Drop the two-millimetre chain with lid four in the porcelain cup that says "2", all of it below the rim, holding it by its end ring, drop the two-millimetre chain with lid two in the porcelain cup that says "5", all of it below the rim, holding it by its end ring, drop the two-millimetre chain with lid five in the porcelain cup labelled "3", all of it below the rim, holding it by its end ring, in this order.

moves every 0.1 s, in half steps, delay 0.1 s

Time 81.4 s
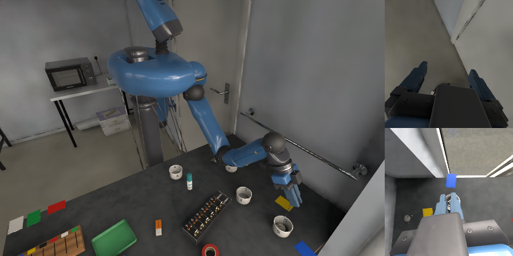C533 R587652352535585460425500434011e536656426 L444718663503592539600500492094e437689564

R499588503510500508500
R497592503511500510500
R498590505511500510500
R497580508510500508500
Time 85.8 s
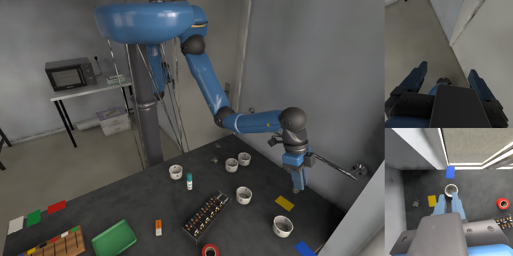C533 R586626354524593473425500434016e534603432 L444658663503592539600500492094e437629564

L500496500
hold
R500496500
hold
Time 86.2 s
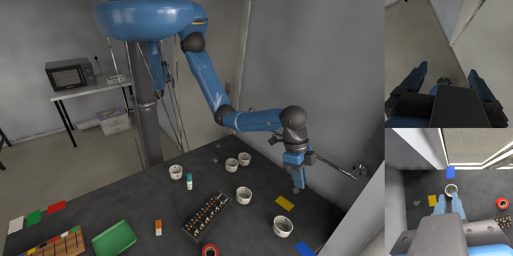C533 R586626354524593473425500434016e534603432 L444658663503592539600500492094e437629564

hold
B496501500
B486504500
B474508500
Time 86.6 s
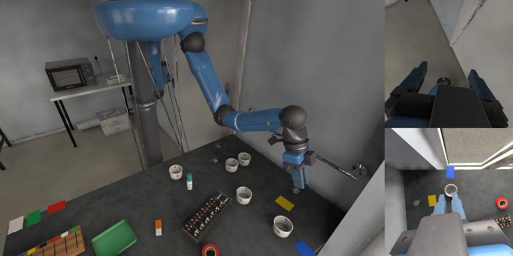C533 R585626354523593473425499434016e531603432 L443658662502592539600501492094e434629563

B462511500
B452513499
B445515499
B442516500
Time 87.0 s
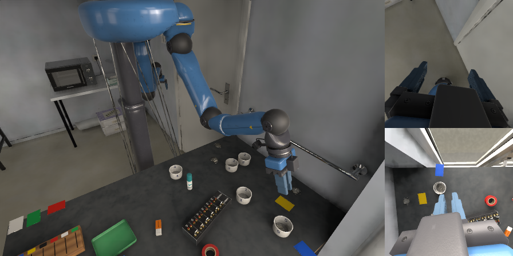C533 R564625346524593473425500434016e512603424 L423658655503592539600500492094e415629556

B441517500
B442516499
B446515499
B452513500
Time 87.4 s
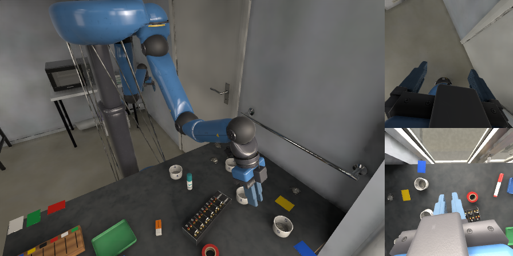C533 R539625337524593473425500434016e487603415 L398658646503592539600500492094e390629548

B462511500
B473508500
B485505500
hold
